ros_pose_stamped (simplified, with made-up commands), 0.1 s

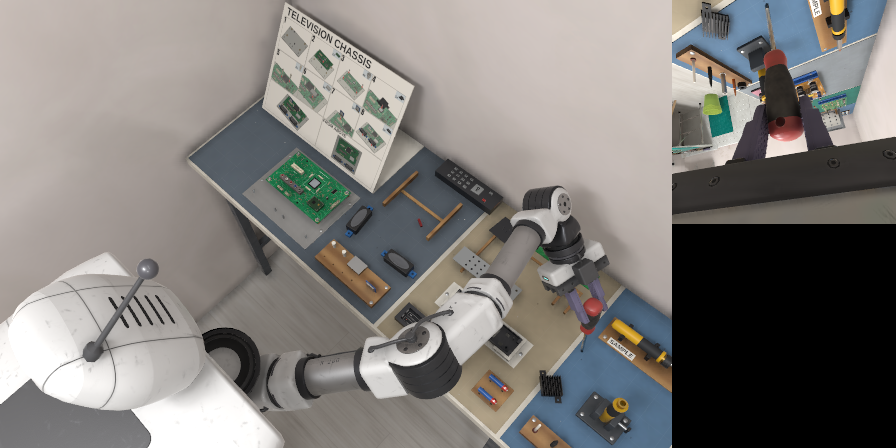R 783 -368 195, -15 -71 -69, 97 -25 4, 32. Base. Camera 245 -395 1282, 28 41 -87, 70 -71 -10
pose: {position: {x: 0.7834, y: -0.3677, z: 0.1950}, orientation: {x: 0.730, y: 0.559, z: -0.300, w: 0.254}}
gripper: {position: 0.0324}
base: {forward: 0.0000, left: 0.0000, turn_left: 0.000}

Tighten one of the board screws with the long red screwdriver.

pose: {position: {x: 0.7837, y: -0.3673, z: 0.1843}, orientation: {x: 0.715, y: 0.578, z: -0.308, w: 0.246}}
gripper: {position: 0.0003}
